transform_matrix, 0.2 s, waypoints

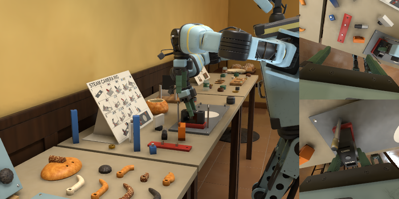R 405 70 932, -34 5 -94, -14 -99 0, 49. L 421 306 1102, 0 0 -100, 0 -100 0, 110. Base. Camera 170 1707 1376, 26 -94 -22, -96 -26 -2
right matrix: 0.931 -0.135 -0.338 0.405 -0.126 -0.991 0.050 0.070 -0.341 -0.005 -0.940 0.932; gripper: 0.049
left matrix: 1.000 0.001 -0.003 0.421 0.001 -1.000 -0.004 0.306 -0.003 0.004 -1.000 1.102; gripper: 0.110
base: 0.000 0.000 0.000

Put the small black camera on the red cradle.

right matrix: 0.931 -0.136 -0.338 0.405 -0.126 -0.991 0.052 0.070 -0.342 -0.006 -0.940 0.932; gripper: 0.060
left matrix: 1.000 0.002 0.001 0.420 0.002 -1.000 -0.001 0.305 0.001 0.001 -1.000 1.103
